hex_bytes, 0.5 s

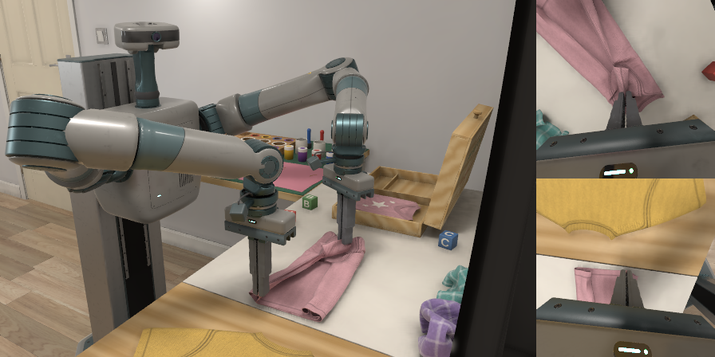R -19 507 792, 0 100 0, -85 0 52, 2. L 176 500 992, 1 100 0, -48 1 88, 5. Base. Camera 549, 0 33 94, 100 1 0

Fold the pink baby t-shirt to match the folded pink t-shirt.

86B9967C0800800800FFB8158568197FB8007A4F2C800800800
